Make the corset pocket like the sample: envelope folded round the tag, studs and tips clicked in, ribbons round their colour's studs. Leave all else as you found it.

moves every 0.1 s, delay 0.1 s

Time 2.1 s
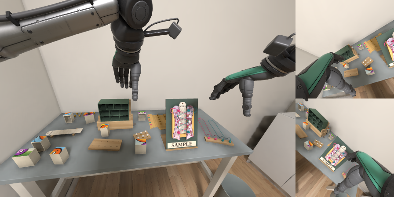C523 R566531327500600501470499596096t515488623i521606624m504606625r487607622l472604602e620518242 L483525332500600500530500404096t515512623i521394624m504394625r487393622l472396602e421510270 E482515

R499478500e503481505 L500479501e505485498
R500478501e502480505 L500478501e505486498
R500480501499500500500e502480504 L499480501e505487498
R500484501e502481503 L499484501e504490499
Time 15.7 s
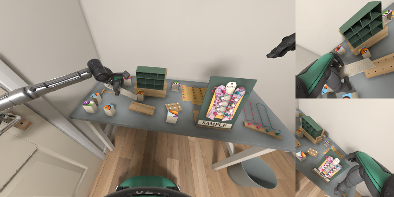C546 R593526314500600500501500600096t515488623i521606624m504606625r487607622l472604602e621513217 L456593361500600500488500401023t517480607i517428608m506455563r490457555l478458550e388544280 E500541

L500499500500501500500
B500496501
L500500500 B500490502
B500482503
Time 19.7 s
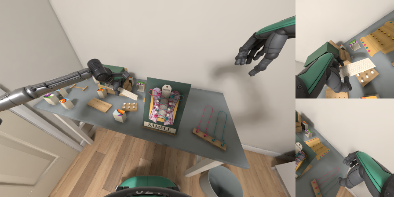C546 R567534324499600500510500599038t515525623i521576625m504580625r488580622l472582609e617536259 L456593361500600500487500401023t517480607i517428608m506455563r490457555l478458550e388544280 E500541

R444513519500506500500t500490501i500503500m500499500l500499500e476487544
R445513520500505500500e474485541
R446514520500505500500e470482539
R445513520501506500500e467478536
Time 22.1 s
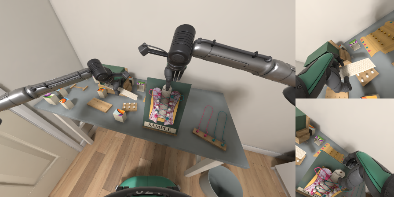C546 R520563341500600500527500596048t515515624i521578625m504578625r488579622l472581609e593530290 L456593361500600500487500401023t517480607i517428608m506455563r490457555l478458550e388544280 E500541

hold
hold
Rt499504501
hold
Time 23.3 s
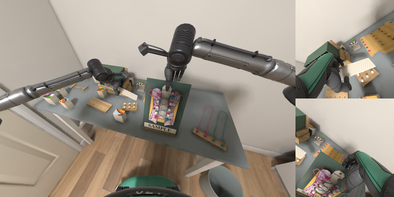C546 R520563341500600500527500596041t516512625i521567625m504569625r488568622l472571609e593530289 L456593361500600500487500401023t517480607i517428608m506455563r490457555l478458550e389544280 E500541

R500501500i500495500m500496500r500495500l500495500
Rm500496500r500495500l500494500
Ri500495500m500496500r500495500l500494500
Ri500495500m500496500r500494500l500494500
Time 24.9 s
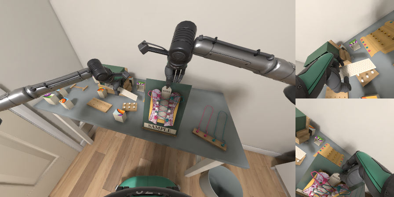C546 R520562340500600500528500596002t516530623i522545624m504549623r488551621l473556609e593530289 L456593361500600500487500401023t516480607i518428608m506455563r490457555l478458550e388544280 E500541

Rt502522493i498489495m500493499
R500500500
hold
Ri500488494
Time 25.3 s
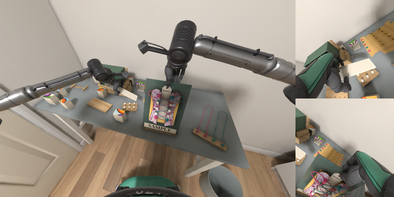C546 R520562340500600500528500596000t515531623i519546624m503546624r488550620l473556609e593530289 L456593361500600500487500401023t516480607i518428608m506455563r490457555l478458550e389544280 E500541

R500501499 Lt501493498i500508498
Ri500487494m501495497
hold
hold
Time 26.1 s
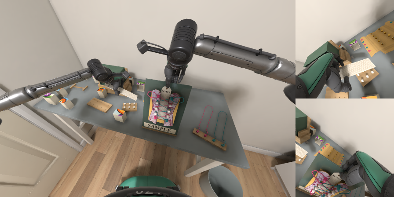C546 R519560336500600500527500596000t516532623i522546624m505546624r488550620l473556609e593529289 L456593361500600500487500401023t516480607i517428608m506455563r490457555l478458550e388544280 E500541

R496493483
R495492483e500491500
R496490485e500483499
R496487487e501479498
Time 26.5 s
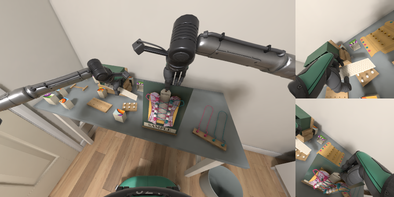C546 R517558329500600500528500596000t516531623i522545624m505546623r488550620l473556609e593525289 L456593361500600500487500401023t516480607i517428608m506455563r490457555l478458550e388544280 E500541

R497483490e498477498
R498479493e499477497
R499477497i498490495e499477496 Le500500500
R499477499e499480496
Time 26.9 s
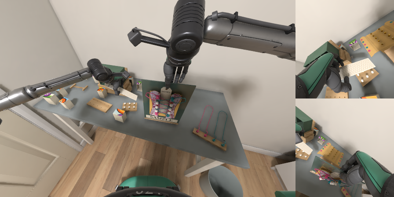C546 R516550326500600500527500596000t515531623i521544623m505546623r488550620l473556609e593515288 L456593361500600500487500401023t516480607i517428608m506455563r490457555l478458550e388544280 E500541

R500485499e499490498
hold
hold
hold
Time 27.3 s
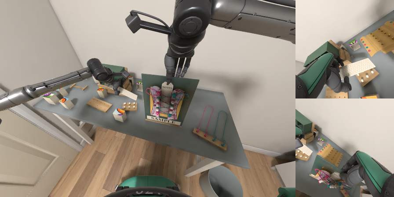C546 R516546326500600500527500596000t515531623i519544623m505545623r488550620l473556609e592512287 L456593361500600500487500401023t516480607i517428608m506455563r490457555l478458550e388544280 E500541

hold
Ri501491496m500494497
R502499501
R516499509500498500500
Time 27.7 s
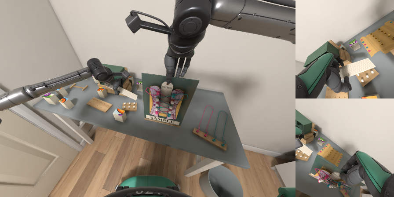C546 R516546326500600500527500596000t515531623i518544623m506544623r488550620l473556609e593512287 L456593361500600500487500401023t516480607i517428608m506455563r490457555l478458550e388544280 E500541

R531499518500496500500
R539499522500495500500
R540500522500495500500
R539500521500495500500
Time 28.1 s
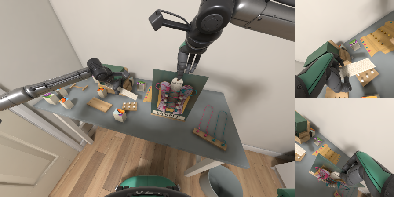C546 R531546335500600500521500598000t515531623i518544623m506544623r488550620l473556609e603517279 L456593361500600500487500401023t516480607i517428608m506455563r490457555l478458550e388544280 E500541

R539499521500495500500
R539498522501495500500e519505478
R538499522501495500500
R538499521500494500500t503521492m499494496
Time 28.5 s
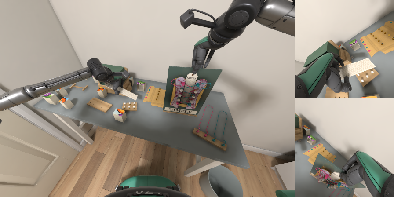C546 R547546344500600500513500599000t515531623i518544623m506544623r488550620l473556609e611520270 L456593361500600500487500401023t516480607i517428608m506455563r490457555l478458550e388544280 E500541

R539500521500495499500
R539500522500495499500
R538499522500495500500m500495497
R538499521500495500500
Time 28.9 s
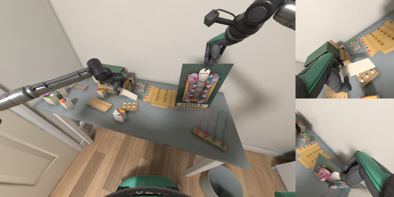C546 R564547354500600499505501600000t515531623i518544623m504544622r488550620l473556609e614522265 L456593361500600500487500401023t516480607i517428608m506455563r490457555l478458550e388544280 E500541

R538499521501495500500t502521493m501497498
R538500521501495500500e502499497
R538500521500495499500
R535503519500495499500m501495497
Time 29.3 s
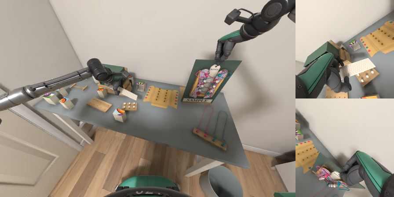C546 R580547363500600500497500600000t515531623i518544623m504544623r488550620l473556609e615523265 L456593361500600500487500401023t516480607i517428608m506455563r490457555l478458550e388544280 E500541

R529508516501496499500
R519514510501498500500
R510518505500499500500
R503512501
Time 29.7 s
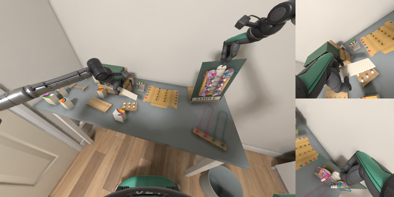C546 R589553368500600500493500600000t515531623i518544623m504544622r488550620l473556609e615525265 L456593361500600500487500401023t516480607i517428608m506455563r490457555l478458550e388544280 E500541

hold
R499498499
hold
Rt501521492
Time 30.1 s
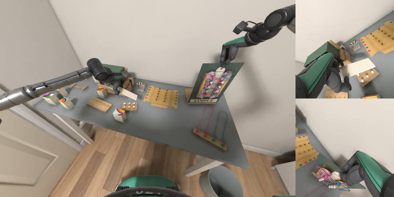C546 R590554368500600500493500600000t515531623i518544623m504544622r488550620l473556609e615525265 L456593361500600500487500401023t516480607i517428608m506455563r490457555l478458550e388544280 E500541

hold
hold
hold
hold
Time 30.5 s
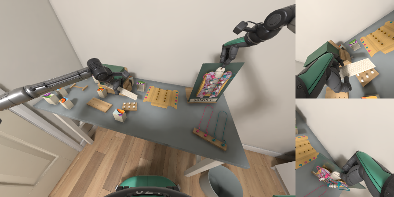C546 R590554368500600500493500600000t515531623i518544623m504544623r488550620l473556609e615525265 L456593361500600500487500401023t516480607i517428608m506455563r490457555l478458550e388544280 E500541

hold
R500501500
R500503500
R500505499
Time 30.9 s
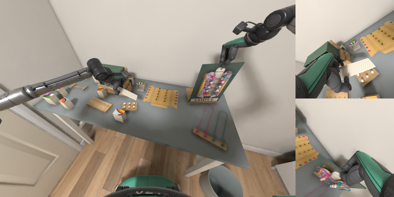C546 R590555368500600500493500600000t515531623i518544623m504544623r488550620l473556609e615525265 L456593361500600500487500401023t516480607i517428608m506455563r490457555l478458550e388544280 E500541

R499504499
R499504499
R499498500
hold
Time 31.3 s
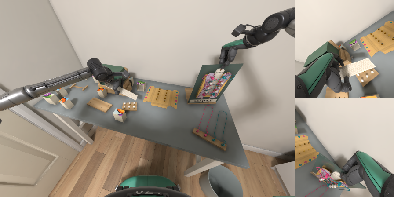C546 R590555368500600500493500600000t514531623i518544623m504544623r488550620l473556609e615526265 L456593361500600500487500401023t516480607i517428608m506455563r490457555l478458550e388544280 E500541

hold
hold
hold
hold
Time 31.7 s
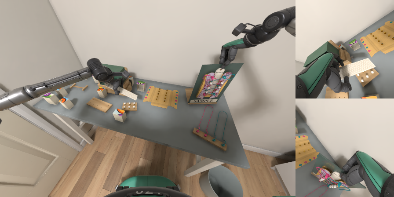C546 R590555368500600500493500600000t514531623i518544623m504544623r488550620l473556609e615526265 L456593361500600500487500401023t516480607i517428608m506455563r490457555l478458550e388544280 E500541

R499500506t500521492m501495496
R498501514
R497501518
R498502518
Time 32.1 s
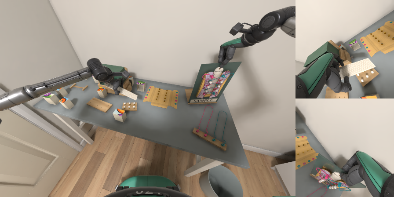C546 R589555373500600500493500600000t514531623i518544623m503545622r488550620l473556609e612526269 L456593361500600500487500401023t516480607i517428608m506455563r490457555l478458550e388544280 E500541

R498503517
R498503517
R498503517
R498504517
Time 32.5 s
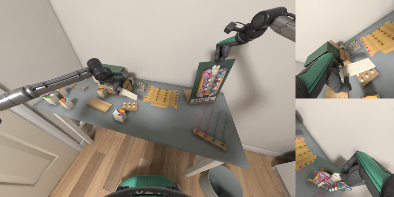C546 R589556381500600500493500600000t513531623i518544623m503546623r488550621l473556609e607526276 L456593361500600500487500401023t516480607i517428608m506455563r490457555l478458550e388544280 E500541

R498504517
R498504516
R498505515
R498505514
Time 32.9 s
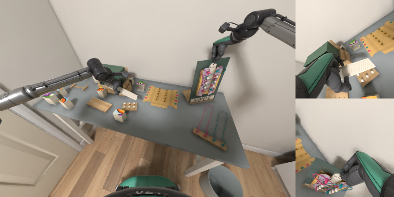C546 R588557388500600500493500600000t512531623i518544623m503546623r488551621l473556609e602526282 L456593361500600500487500401023t516480607i517428608m506455563r490457555l478458550e388544280 E500541

R499504512
R499503511t504520493i502492496m502491495
R499502510501500499500
R499502509m501490494
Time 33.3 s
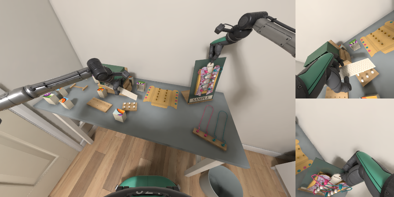C546 R588559393500600500493500600000t513531623i518544623m506546623r488551621l473556609e597526286 L456593361500600500487500401023t516480607i517428608m506455563r490457555l478458550e388544280 E500541

Rm499489492
Rt503521493i501493497
R501500500
Ri500494498m500490494
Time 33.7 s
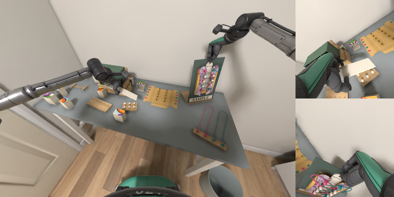C546 R588560394500600500493500600000t513531623i521544623m505546623r488550621l473556609e596526287 L456593361500600500487500401023t516480607i517428608m506455563r490457555l478458550e388544280 E500541

R500501500t503516495i500496498m500492495
R499501502t501505499i500499500m500497499
R499500503t500499500i500499500m500500499r500501500l500501500
R499499503t500498500i499500500m500500499l500502500
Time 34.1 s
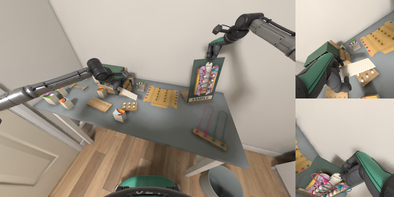C546 R587560395500600500493500600001t514531623i521546624m505548624r488551621l473556609e595526288 L456593361500600500487500401023t516480607i517428608m506455563r490457555l478458550e388544280 E500541

R499499503t500497500i499500500m500501499r500502500l500503500
R499499503t500498500i500502501m500502500r500503500l500503500
R499498503t500495500i500508501m500508500r500508500l500506500
R500498503t501491501i500521501m500515501r500513500l499511500
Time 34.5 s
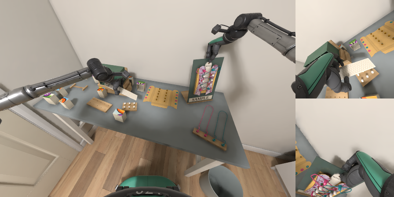C546 R587560396500600500493500600008t513527623i520548625m505551623r488555621l473560609e593526289 L456593361500600500487500401023t516480607i517428608m506455563r490457555l478458550e388544280 E500541

R499499503t501487501i501530498m499520502r500517501l500514501
Rt501485501i500529497m499522502r499518501l499515501
Rt501491500i500515499r499513500l500511500
R501498500t501497500i500503501r499509500
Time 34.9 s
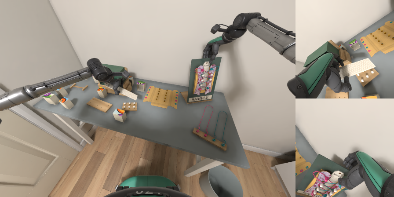C546 R587560397500600500493500600052t515511624i521580624m504576626r488573622l472578610e592526290 L456593361500600500487500401023t516480607i517428608m506455563r490457555l478458550e388544280 E500541

Rt500502500r499508500
Rt500504501r499508500
Rt500504500r499508500l500501500
Rm499501499r499508499
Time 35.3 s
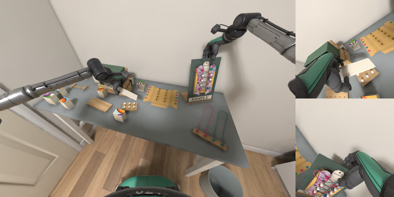C546 R587560397500600500493500600049t515514625i521578625m504578626r488576622l472580609e592526290 L456593361500600500487500401023t516480607i517428608m506455563r490457555l478458550e388544280 E500541

R500497502r499509499
R500489503
R501481503m500502500
R501476503r499509500
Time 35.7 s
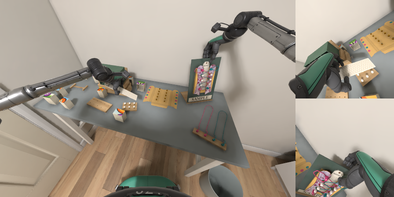C546 R587556397500600501493499600047t515516624i521578625m504578625r488577621l472581609e592525290 L456593361500600500487500401023t516480607i517428608m506455563r490457555l478458550e388544281 E500541

R500477503
R496481501r498509499e495489503
R489488498r498508499e501491499
R472499491500499500500m500500501e511497493
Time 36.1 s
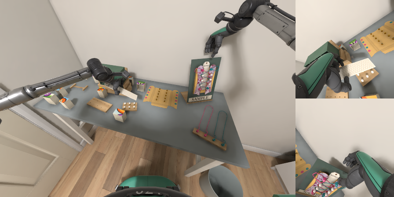C546 R585549396500600501493499600048t515516624i521578625m504580625r487584621l472581609e591521290 L456593361500600500487500401023t516480607i517428608m506455563r490457555l478458550e388544280 E500541

R457509484499498500500m500499500r500501500
R447510478500497500500r501495501
R444507476500498501500m500499500r501493501
R444507476500498501500
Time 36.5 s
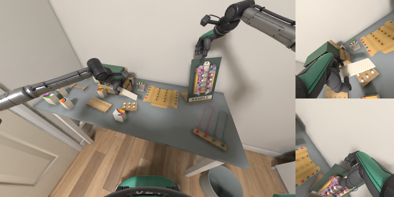C546 R564552388501600501490499600048t515516624i521578625m504579625r487581622l472581609e597522286 L456593361500600500487500401023t516480607i517428608m506455563r490457555l478458550e388544280 E500541

R445510478499498501500
R449521480499498500500e497502502
R455533482500498500500
R464544485500498501500
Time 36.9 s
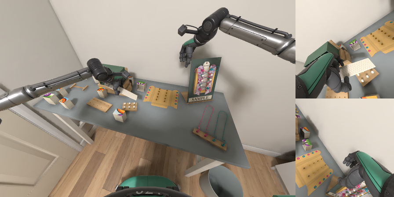C546 R542562379501600501488499599048t515516624i521578625m504578625r487579622l472581609e596524287 L456593361500600500487500401023t516480607i517428608m506455563r490457555l478458550e389544280 E500541

R472552488
R477555490
R479556491500499500500e494519504
R481555492e493517504
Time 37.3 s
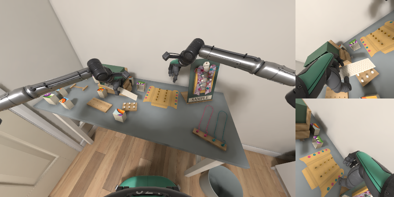C546 R531585375500600501487499599047t515516624i521578625m504578625r487579622l472581609e594533289 L456593361500600500487500401023t516480607i517428608m506455563r490457555l478458550e388544280 E500541

R483552492500499500500
R490544495500499500500
R495535498
R499520499
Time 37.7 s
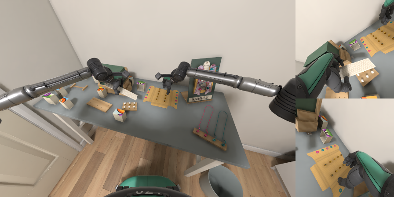C546 R526604373500600500485500599047t515516624i521578625m504578625r487579622l472581609e591540290 L456593361500600500487500401023t516480607i517428608m506455563r490457555l478458550e388544280 E500541

hold
hold
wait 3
Rt500497501i500504501m500495498r500499499
Rt500488502i498513502m501479488r501485494l501494500
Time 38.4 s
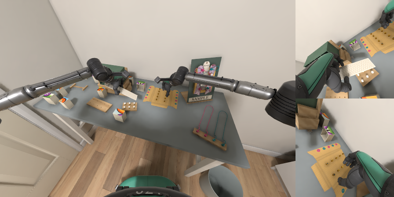C546 R526605373500600500486500599048t515515624i521579625m504578625r487579622l472581609e590541290 L456593361500600500487500401023t516480607i517428608m506455563r490457555l478458550e388544280 E500541

Rt500480500i496521500m502468468r502466476l504474492
Rt500478498i495521498m502475459r502465458l507459471
Rt500484497m502488469r504480457l505469458
Ri498506498m501497483r501495475l504488465
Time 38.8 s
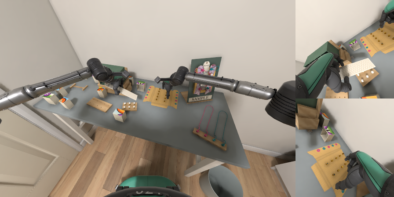C546 R526605373500600500486500599066t515493624i516602625m506545586r490541586l477543589e590541290 L456593361500600500487500401023t516480607i517428608m506455563r490457555l478458550e388544280 E500541

Rm500499492r500500488l500499480
Rl500500493
Rr500501496l500500496
R500506499t500511502i500488502
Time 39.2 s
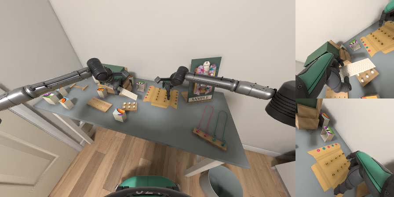C546 R526605373500600500486500599071t515488623i515606624m506543575r490540567l478538561e590541290 L456593361500600500487500401023t516480607i517428608m506455563r490457555l478458550e388544280 E500541

R501518499t500516501i500483499
R501531498500501500500t500515497i500484495
R501539498t500511491i500488487e493515500
R501533498500501500500t501512484i501488485e493512501
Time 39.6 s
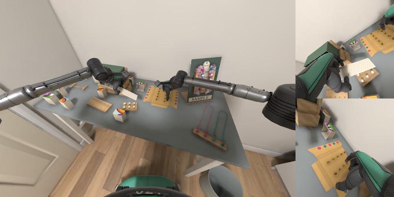C546 R527615373500600500486500599045t515505622i515586621m506543575r490541566l479539559e589546290 L456593361500600500487500401023t516480607i517428608m506455563r490457555l478458550e388544280 E500541

R501516499t501510486i501490489
R500504499t501511491i502490495
Rt501511497i501490499 Lt499493497i501507498
Rt501511499i500495500
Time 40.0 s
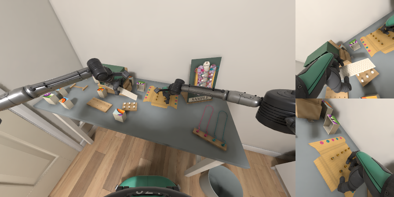C546 R527622372500600500487500599023t517519607i517572607m506543575r490541566l479539559e588548290 L456593361500600500487500401023t516480607i517428608m506455563r490457555l478458550e388544280 E500541

Rt501509500i501495501
Rt499498499i500497499
Rt500505497i502488495m500500497r500500498l500501498
Rt500499500i500499500m500501500r500499500l500501500
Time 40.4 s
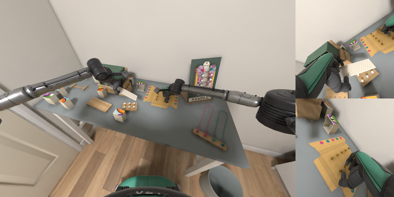C546 R527622372500600500487500599013t517526606i518565607m506543574r490541566l479539559e588548290 L456593361500600500487500401023t516479606i516427609m506455563r490457555l478458550e388544280 E500541

Rt501501501m500500501r500500501
R500501500t500501500i500500501m500500501r500500501
R500508500t500501501i500501501
R501515501t500501500
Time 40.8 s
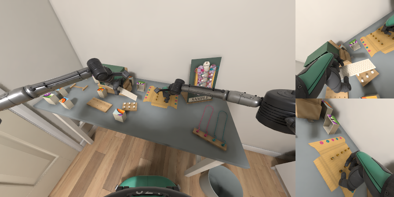C546 R527622373500600500487500599009t517529606i518562607m506543574r490540566l478540559e587549290 L456593361500600500487500401023t516479606i516427609m506455563r490457555l478458550e388544280 E500541

R501516500
R500512500m500500501
hold
R500501500
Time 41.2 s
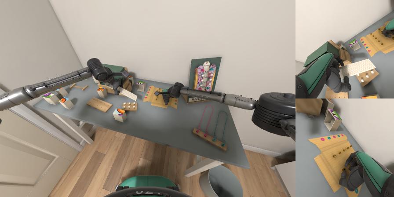C546 R527628373500600500487500599009t517530606i518564608m506543574r490540566l478540559e586551290 L456593361500600500487500401023t516479606i516427609m506455563r490457555l478458550e388544280 E500541

R500500499
hold
Rt500502500i500497500
Rt500505500i500495500
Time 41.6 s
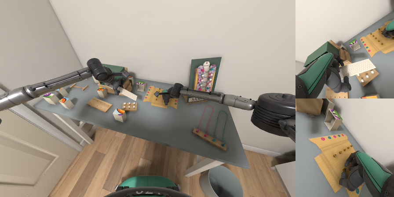C546 R527628373500600500487500599009t517530606i518564608m506543575r490540566l478540559e586551290 L456593361500600500487500401023t516479606i516427609m506455563r490457555l478458550e388544280 E500541

Ri500495500
Ri501495500
Rt500502500i501495500
Ri501494499
